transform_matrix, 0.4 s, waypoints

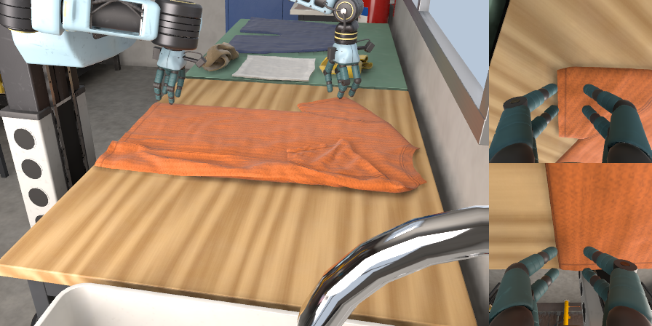R 162 167 880, -19 -1 -98, 5 -100 0, 36, tips 19 -26 131, 19 26 131, -19 26 131, -19 -26 131. L 622 306 880, 0 0 -100, 58 -81 0, 36, tips 18 26 131, 19 -26 131, -19 -26 131, -19 26 131. Base. Camera 674 -1006 1335, -22 86 -47, 97 24 -1
right matrix: 0.981 0.047 -0.189 0.162 0.045 -0.999 -0.011 0.167 -0.190 0.002 -0.982 0.880; gripper: 0.036; thumb: 0.019 -0.026 0.131; index: 0.019 0.026 0.131; middle: -0.019 0.026 0.131; ring: -0.019 -0.026 0.131
left matrix: 0.813 0.582 0.000 0.622 0.582 -0.813 0.000 0.306 0.000 0.000 -1.000 0.880; gripper: 0.036; thumb: 0.018 0.026 0.131; index: 0.019 -0.026 0.131; middle: -0.019 -0.026 0.131; ring: -0.019 0.026 0.131
base: 0.000 0.000 0.000

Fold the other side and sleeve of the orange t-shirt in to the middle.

right matrix: 0.981 0.046 -0.189 0.160 0.045 -0.999 -0.011 0.168 -0.189 0.003 -0.982 0.858; ring: -0.019 -0.027 0.132
left matrix: 0.813 0.582 0.000 0.624 0.582 -0.813 0.000 0.311 0.000 0.000 -1.000 0.856
